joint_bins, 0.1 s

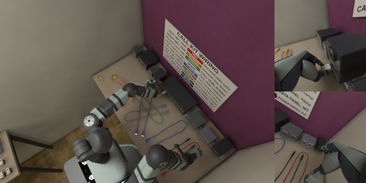R joints 144 -14 -15 129 -17 23 26, 483 -215 208, 8 20 -98, 94 -34 0, 81, tips 13 -10 103, 18 89 104, 3 90 105, -11 90 102. L joints 93 14 22 63 54 14 84, 616 391 50, 57 10 -81, 18 -98 1, 7, tips 13 -24 104, 13 -50 105, 6 -38 52, -9 -37 46. Torso joints 811. Base. Camera 222 -199 1411, 16 39 -91, 84 -54 -9

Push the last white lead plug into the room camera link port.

128 128 128 128 128 128 128 255 128 128 128 128 128 128 128 128 128 128 128 128 127 127 128 124 128 126 127 0 128 128 128 128 128 128 128 128 128 128 128 128 128 128 128 128
